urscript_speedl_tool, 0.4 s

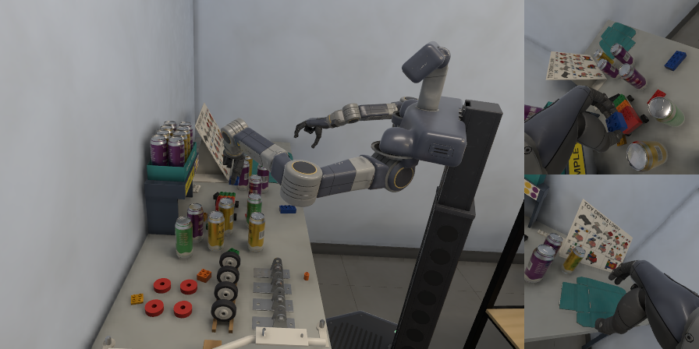R 225 532 1554, -33 93 16, -84 -37 41, 73, tips 15 2 124, 24 91 125, 7 91 126, -10 41 66, -22 39 59. L -62 552 1159, -14 99 2, -10 0 -100, 25, tips 14 -26 124, 23 -67 125, 7 -67 126, -10 -43 56, -22 -42 51. Base. Camera 1568, 3 42 91, 100 -6 0

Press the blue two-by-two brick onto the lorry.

speedl(in_tool([-0.001, 0.001, 0.001, 0.00, 0.01, 0.00]), a=5) # right
rq_move(60) # right
set_thumb([0.000, 0.000, 0.000]) # right
set_index([0.000, 0.000, 0.000]) # right
set_middle([0.000, 0.000, 0.000]) # right
set_ring([0.000, 0.000, 0.000]) # right
set_little([0.000, 0.000, 0.000]) # right
speedl(in_tool([0.000, -0.002, 0.000, -0.01, 0.00, 0.00]), a=5) # left
rq_move(227) # left
set_thumb([0.000, 0.000, 0.000]) # left
set_index([0.000, 0.000, 0.000]) # left
set_middle([0.000, 0.000, 0.000]) # left
set_ring([0.000, 0.000, 0.000]) # left
set_little([0.000, 0.000, 0.000]) # left
set_base([0.206, -0.190, 0.267])
